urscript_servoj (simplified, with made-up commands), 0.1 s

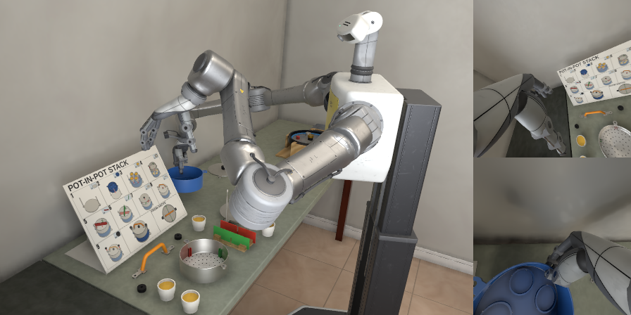R joints 57 48 -57 67 -123 82 -91, 697 -294 96, -17 29 -94, 48 -81 -34, 0, tips 17 42 134, 25 56 134, 8 56 135, -11 47 60. L joints 51 68 -20 135 68 -103 64, 560 288 444, 0 0 -100, -100 0 0, 104, tips 9 10 133, 25 -112 135, 6 -113 135, -11 -113 131. Torso joints 790. Base. Camera 277 1230 822, 11 -92 -39, -99 -13 4
right: servoj([0.9987, 0.8334, -1.0020, 1.1693, -2.1511, 1.4332, -1.5870])
right: rq_move(255)
right: set_thumb([0.017, 0.042, 0.134])
right: set_index([0.025, 0.056, 0.134])
right: set_middle([0.008, 0.056, 0.135])
right: set_ring([-0.011, 0.047, 0.060])
left: servoj([0.8913, 1.1793, -0.3494, 2.3618, 1.1820, -1.8018, 1.1103])
left: rq_move(0)
left: set_thumb([0.009, 0.010, 0.133])
left: set_index([0.025, -0.112, 0.135])
left: set_middle([0.006, -0.113, 0.135])
left: set_ring([-0.011, -0.113, 0.131])
set_torso([0.790])
set_base([0.000, 0.000, 0.0000])

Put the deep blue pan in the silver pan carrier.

right: servoj([1.0008, 0.9120, -0.9948, 1.3773, -2.1219, 1.5003, -1.5692])
right: set_thumb([0.018, 0.060, 0.127])
right: set_index([0.024, 0.050, 0.132])
right: set_middle([0.005, 0.044, 0.129])
set_base([0.000, 0.000, 0.0003])
